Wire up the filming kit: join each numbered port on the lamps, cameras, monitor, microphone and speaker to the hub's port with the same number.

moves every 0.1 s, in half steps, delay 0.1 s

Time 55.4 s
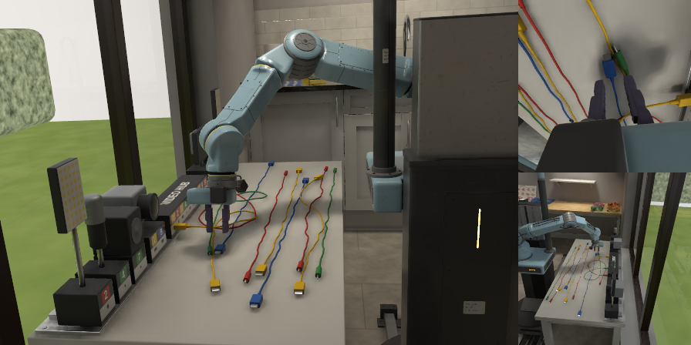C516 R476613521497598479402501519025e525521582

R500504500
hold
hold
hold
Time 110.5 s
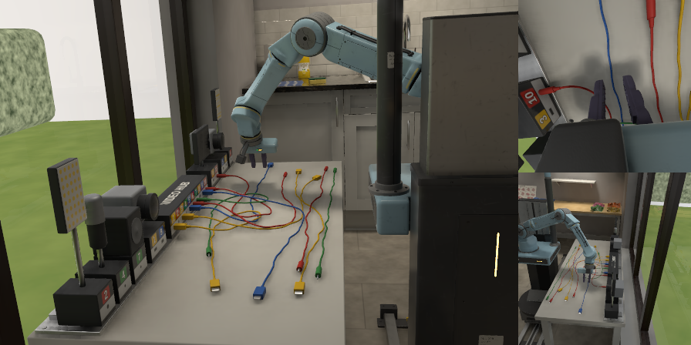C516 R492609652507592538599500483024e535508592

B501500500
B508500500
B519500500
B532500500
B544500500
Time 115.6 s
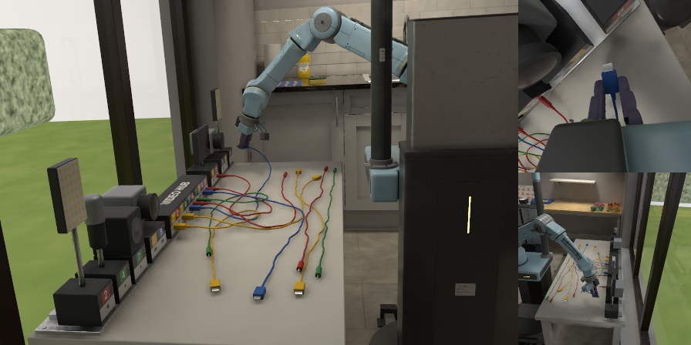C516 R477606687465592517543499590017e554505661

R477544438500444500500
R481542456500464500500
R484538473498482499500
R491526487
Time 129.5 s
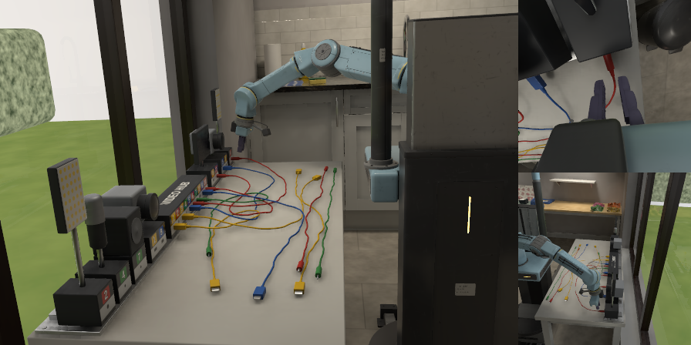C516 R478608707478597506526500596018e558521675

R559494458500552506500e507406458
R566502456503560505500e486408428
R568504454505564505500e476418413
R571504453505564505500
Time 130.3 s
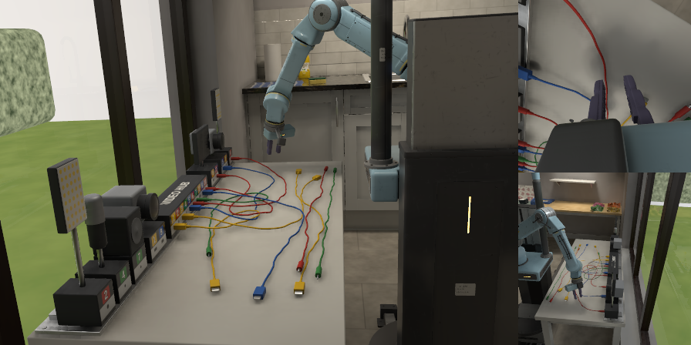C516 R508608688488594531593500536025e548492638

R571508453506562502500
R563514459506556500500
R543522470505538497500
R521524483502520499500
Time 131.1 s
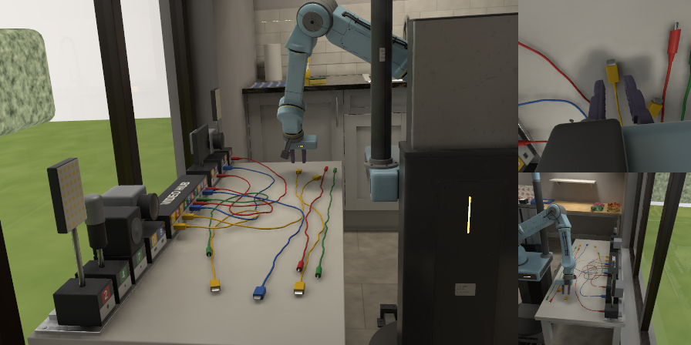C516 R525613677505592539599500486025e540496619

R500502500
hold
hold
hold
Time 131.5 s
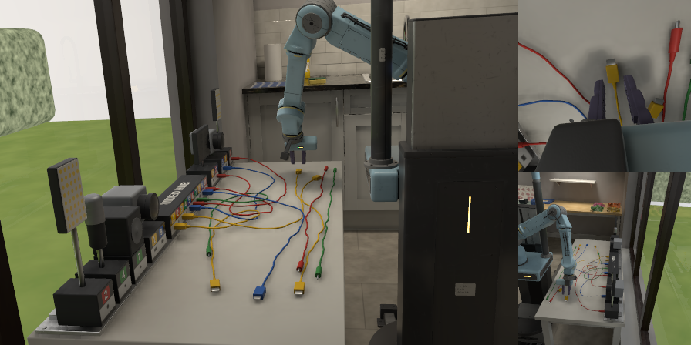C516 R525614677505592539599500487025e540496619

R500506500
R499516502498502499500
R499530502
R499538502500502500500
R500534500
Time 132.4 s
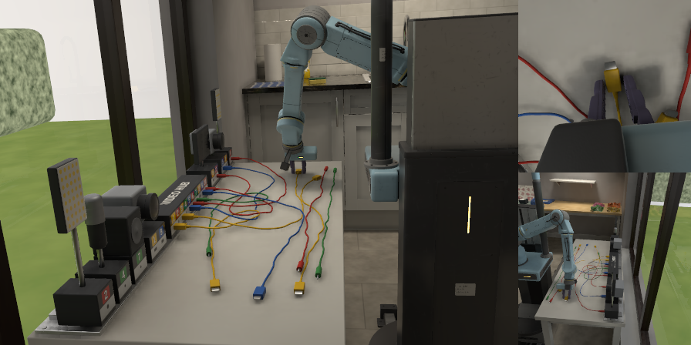C516 R525622677506592539599500485025e536504621

hold
hold
R498502499
hold
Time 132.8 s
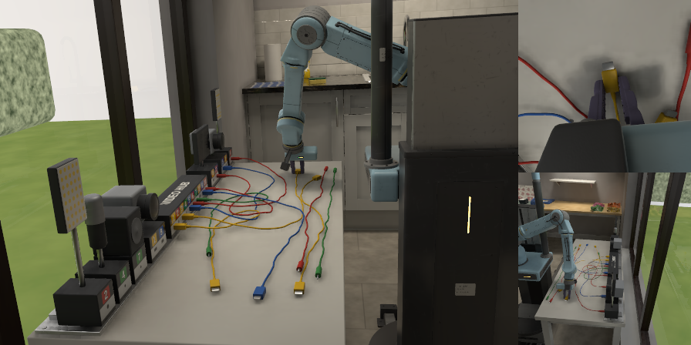C516 R525622677506592539599500485018e536504621

hold
hold
hold
R498488499
R496472501
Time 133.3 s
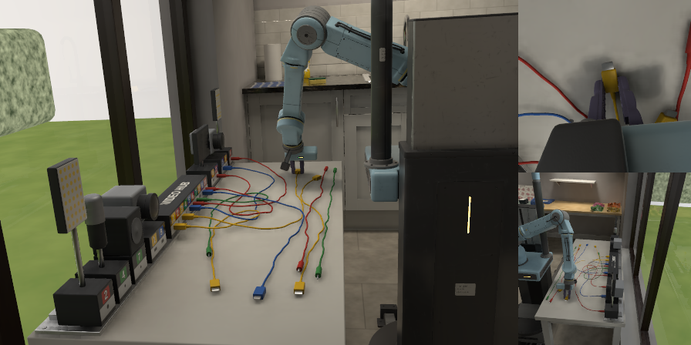C516 R525622677506592539599500485017e537503621

R487448503500494500500
R472430505500486500500
R442420509500468500500
R416426511500450500500
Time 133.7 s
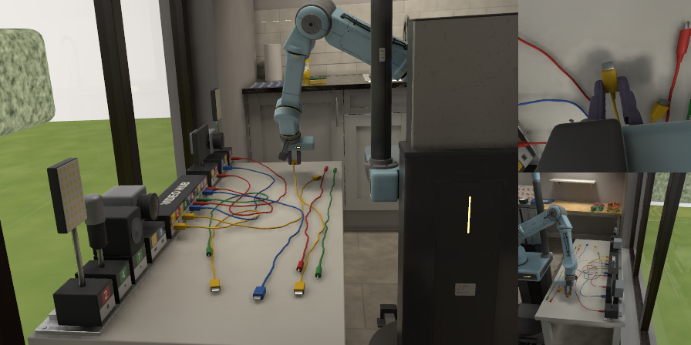C516 R520610678503592539600500493017e543493621

R400442508500438500500
R399462500502432501500
R395484474501430502500
R394502447499430502500
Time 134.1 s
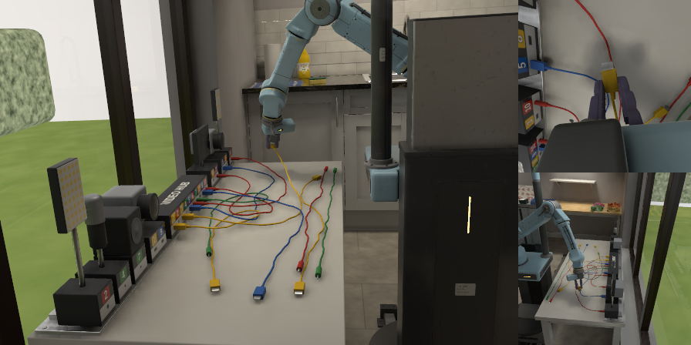C516 R495599677482592535588500547017e547489629

R397514429500430500500
R401522420500428500500
R428534412500428500500
R454542409499432502500
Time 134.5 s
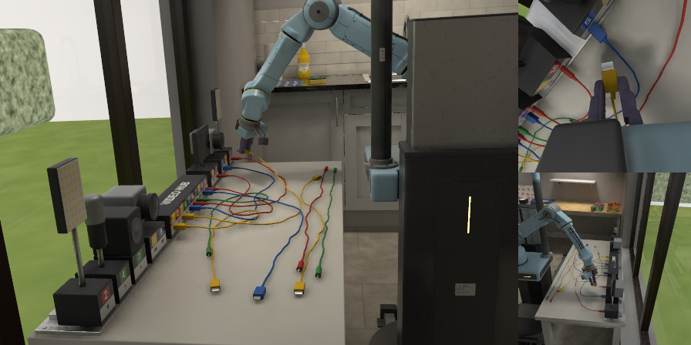C516 R476602663468592523557500582017e545496634

R469546407499438502500
R474548410500446500500
R478544434500466500500
R484538460498484499500
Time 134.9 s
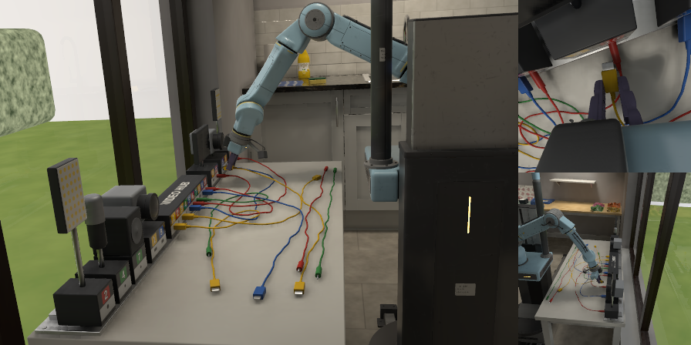C516 R469611644462592507517499598017e541503636

R490526483
R495516497
hold
R500502500
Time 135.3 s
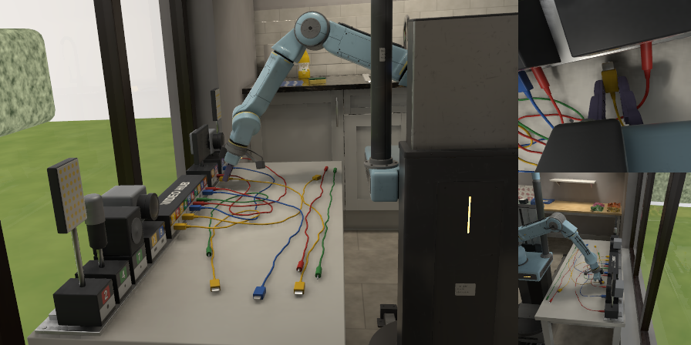C516 R467617641462592505514500599017e539507636

hold
hold
R498500501
R496500501
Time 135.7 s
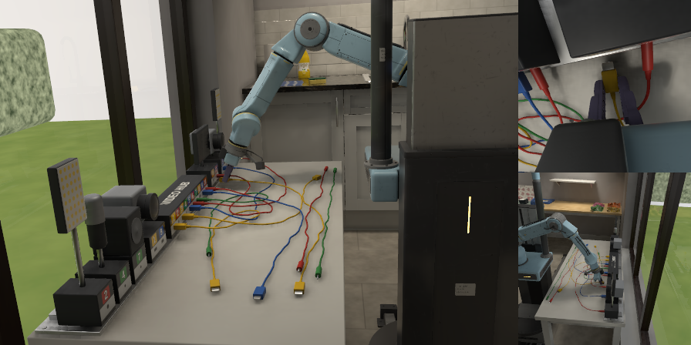C516 R467617641461592505514500599017e539507636

R494500500
R491500502
R489500503
R487500503
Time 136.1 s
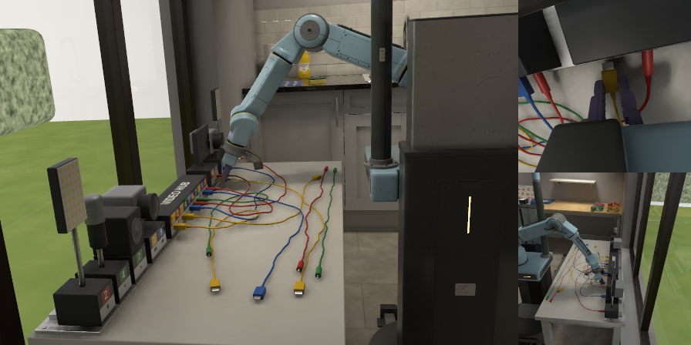C516 R465617641462592505514500599017e538508636

R487500503502500501500
R485500502501500502500
R483500502
R481500503
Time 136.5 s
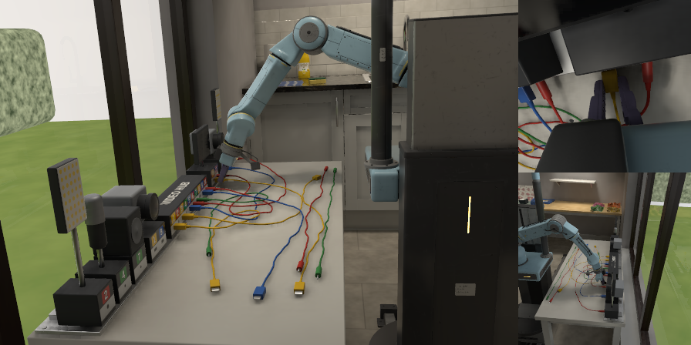C516 R463617641462592506514500599017e538510636

hold
R487500503
hold
R494500500
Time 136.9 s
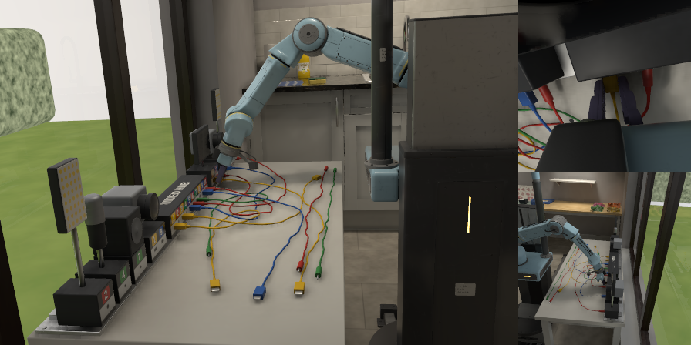C516 R462617641462592506514500599017e537510637

R498500499
R502500499
R504500499
hold
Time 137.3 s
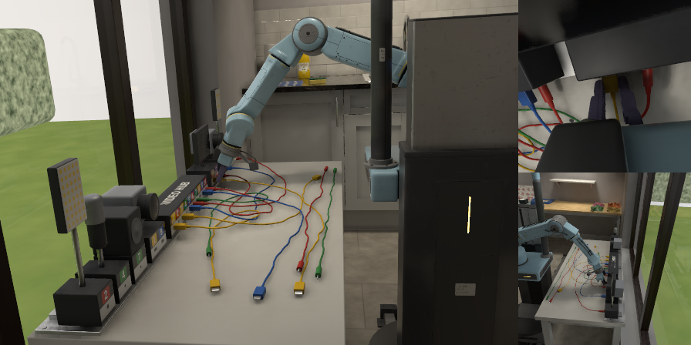C516 R462617641460592506514500599017e537510636

hold
R504498499501500498510
R504498499501500498507
hold
hold
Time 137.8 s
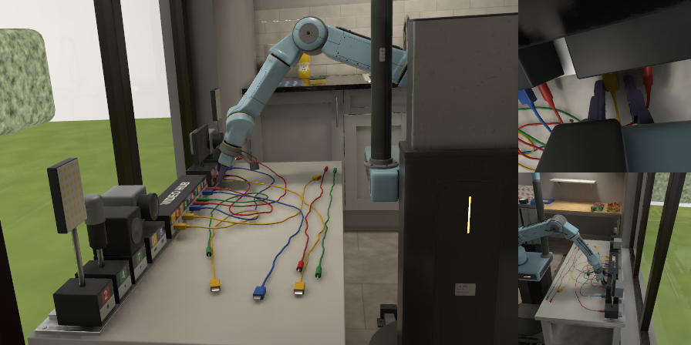C516 R463617641461592506513499599025e538509636

R500494500
R502484499
R509470498500502500500
R517460498498506499500
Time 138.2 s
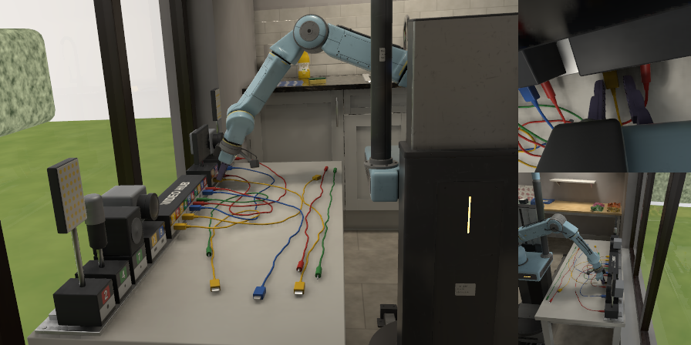C516 R464612641461592506515500599025e539506636

R529460501500516500500
R545470508500530500500
R561482512498546499500
R575494520498560499500
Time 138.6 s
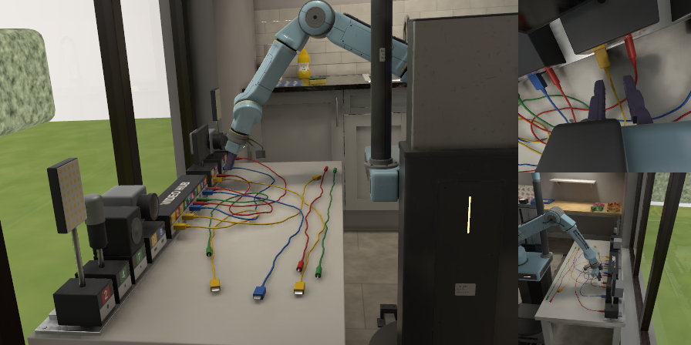C516 R473606643463592514536500593025e542496627

R581502522500568500500
R584502520500570500500
R587504523500572500500
R585504523500570500500
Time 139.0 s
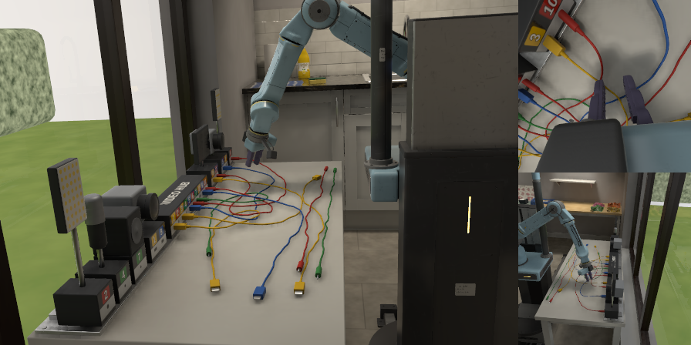C516 R492606648475592530578501562025e542491608

R587506521501570498500
R590506520501570498500
R588508519499570498500e500502477
R590508520498572499500e500500492
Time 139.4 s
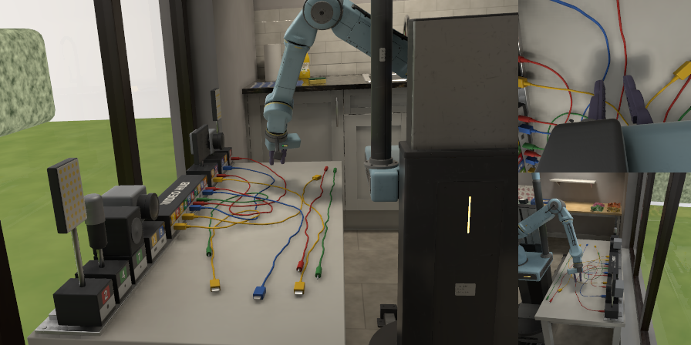C516 R511607652494592538599501513025e543491600

R586506519500570500500e501500498
R587506517501568498500
R579508515499562498500
R569512514498554499500
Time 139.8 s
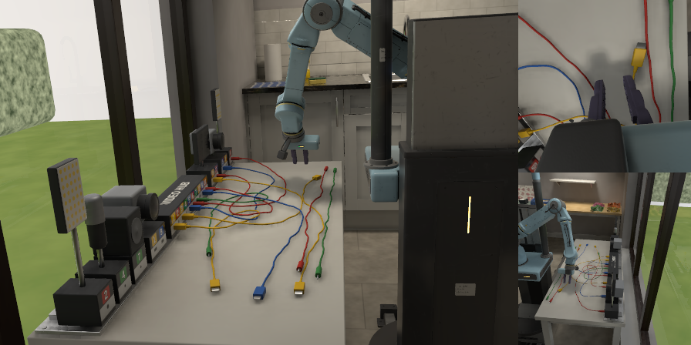C516 R531609656516592535591500459025e543491600

R549516511500540500500
R528520505501522498500
R512518501500510500500
R504516501
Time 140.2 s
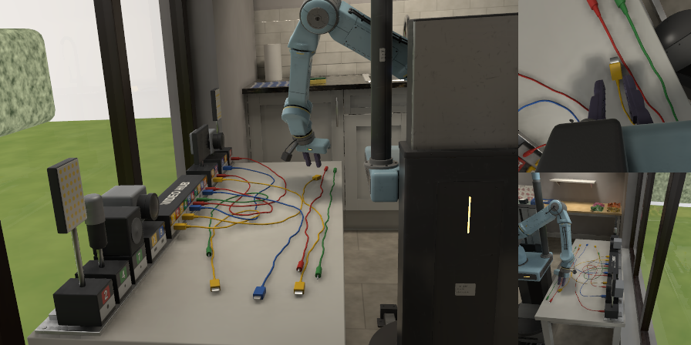C516 R537613657521592533583501445025e541494603

R500510500
hold
hold
hold
R502508499500498500500
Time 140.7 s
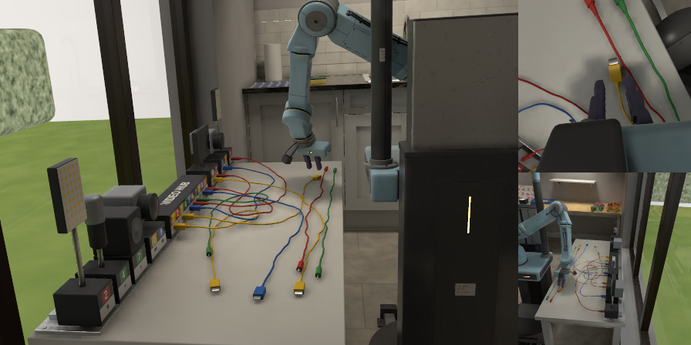C516 R537613657521592533583501445025e540495603

R505516497
R505526497501498498500
R504534499
R502532499500498500500
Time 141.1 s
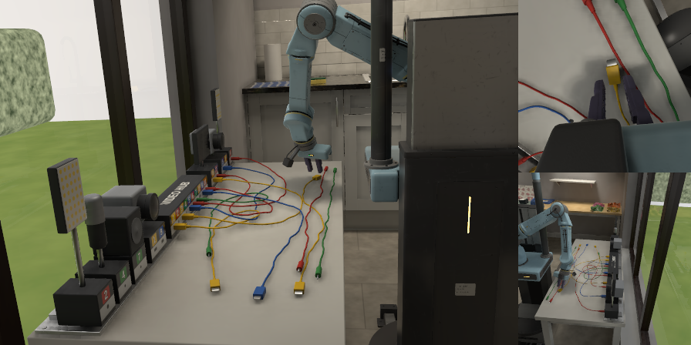C516 R538618657521592533584500446025e537499603

R502524501
R500512500
hold
R500504500500500500475
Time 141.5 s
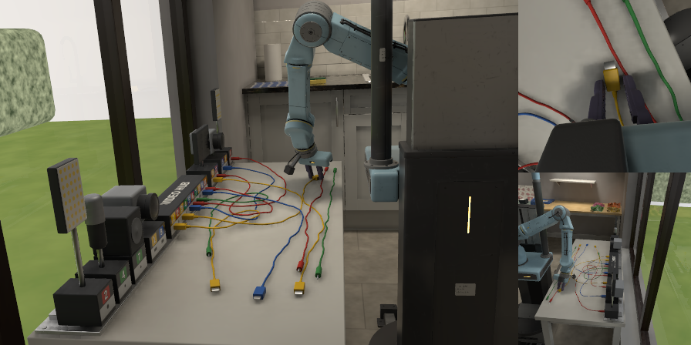C516 R538621656521592533584500446025e536501604

hold
R500504500499500502500
R500502500
hold
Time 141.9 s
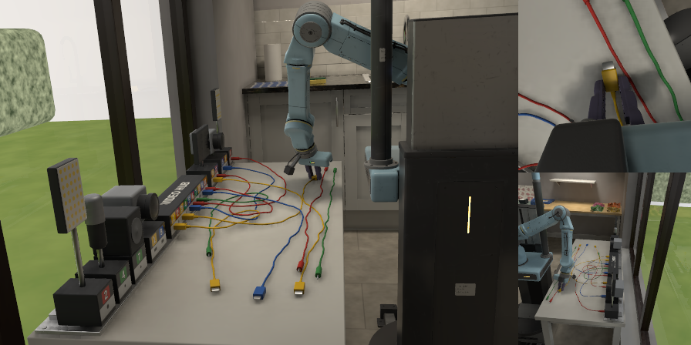C516 R538622656521592533584500446018e536501605

hold
hold
hold
R497502497
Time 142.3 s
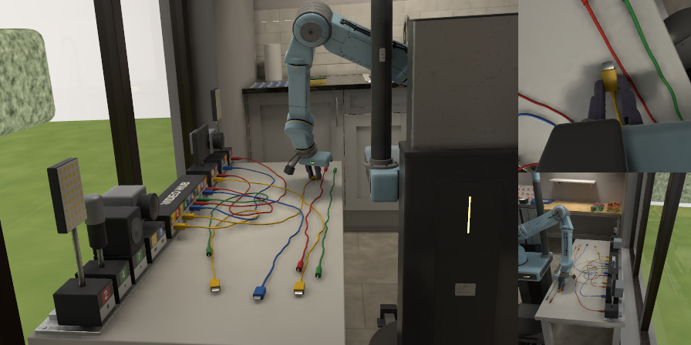C516 R538622656521592533584500446017e536501604

R495500495
R492500490
R493498488
R494498490
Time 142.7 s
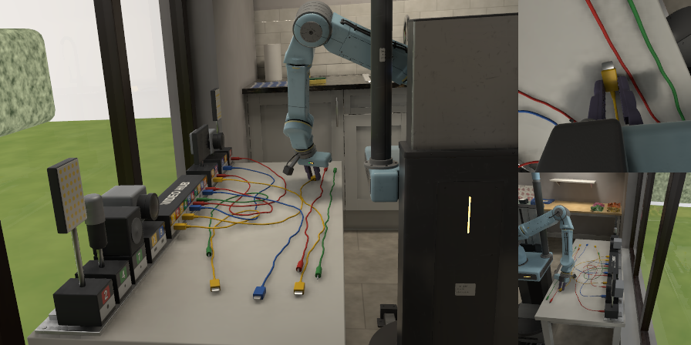C516 R537622654521592533584500446017e536501603

R496496493
R497486495
R498470499
R497454503500496500500
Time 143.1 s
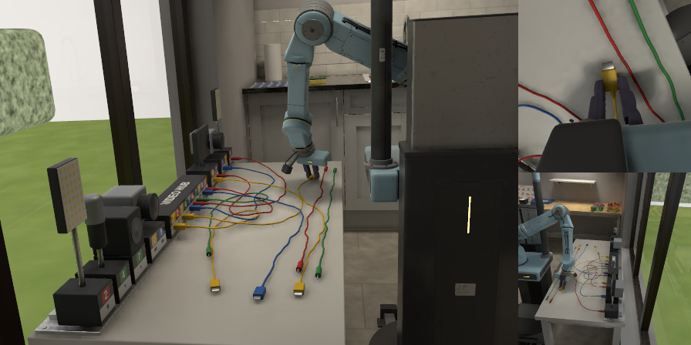C516 R536618654521592533584500446017e538499601

R490444506500490500500
R475450514500476500500
R460462526500460500500
R445482535502446501500
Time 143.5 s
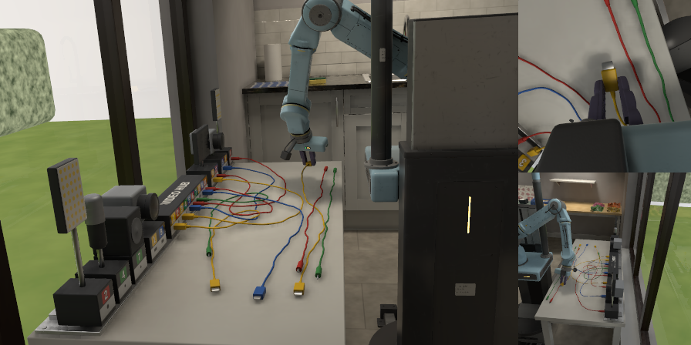C516 R531608657514592536593500463017e543490602

R433496540502436501500
R429500541502432501500
R428500543500432500500
R431500540500432500500
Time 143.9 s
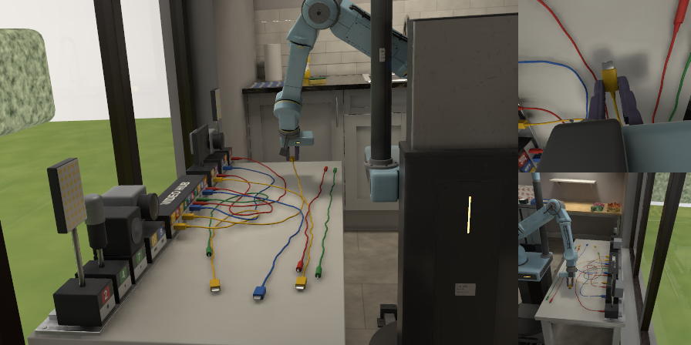C516 R516607666495592539599500512017e543491612

R429502541500430500500
R429502541502430501500
R431502540500430500500
R432502536500432500500
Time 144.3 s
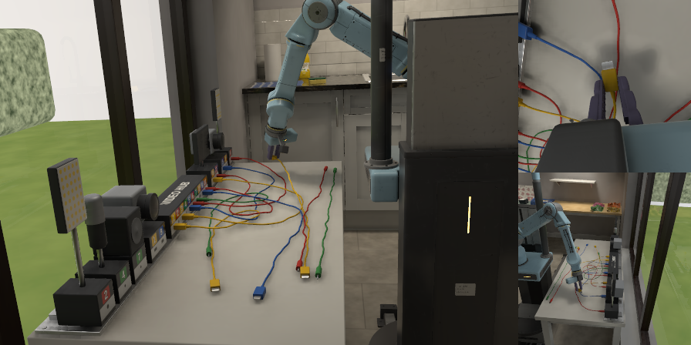C516 R501608675477592531579499561017e546492631

R434502538499434502500
R437502535499436502500
R441500534499438502500
R444504532500444500500
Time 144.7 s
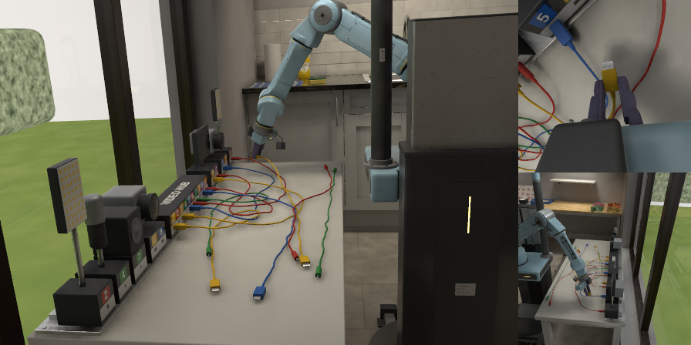C516 R485608683464592514536499593017e555499657

R446512531500452500500
R453522522499464502500
R463530513499480502500
R474530505
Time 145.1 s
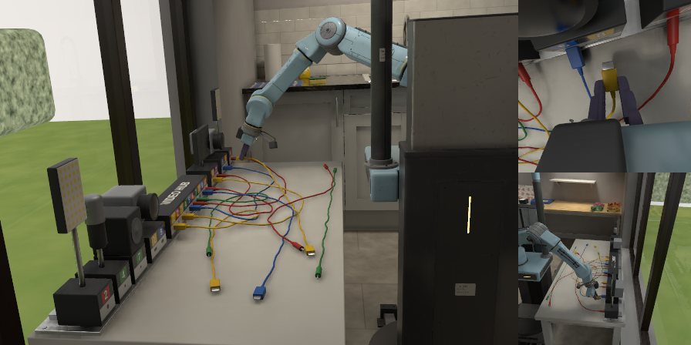C516 R476612687461592506514500599017e558514672

R482526504500498500500e491536510
R492516500
hold
R498500499
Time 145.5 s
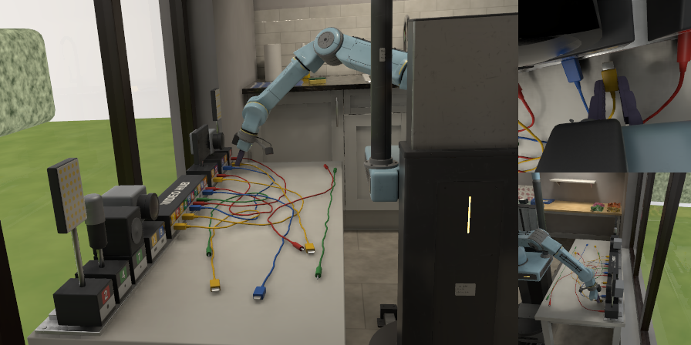C516 R474616688461592506513500599017e557519673

hold
hold
hold
hold
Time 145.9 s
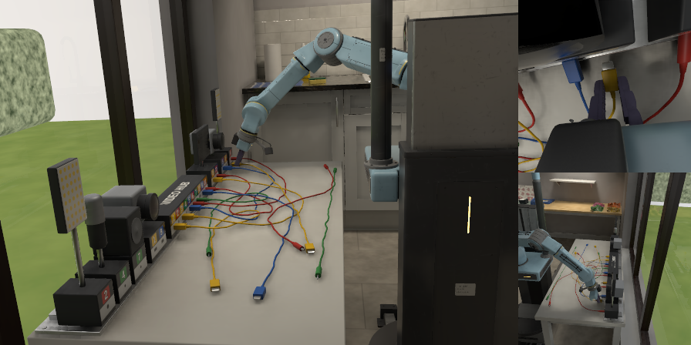C516 R474616688461592506513500599017e557519673

R498502499
R494500498
R492500500498502499500
R489500501
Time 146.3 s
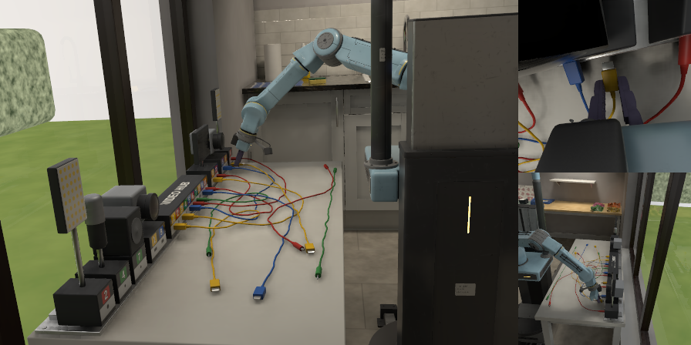C516 R473616688461592505514500599017e556520673

R487500501
R485500500
R485500502
R487500503
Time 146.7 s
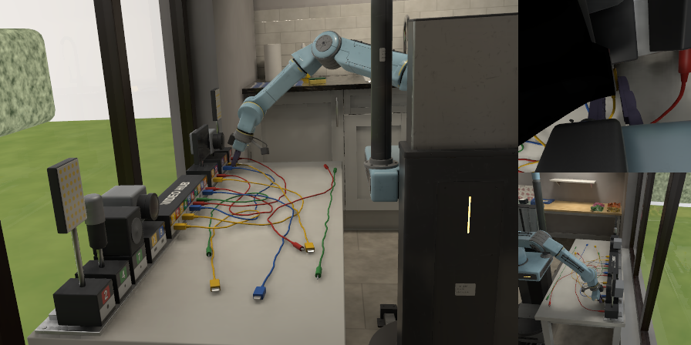C516 R470616688462592505514501599017e555522673

R485502502
R483502502
R483502502
R487502501
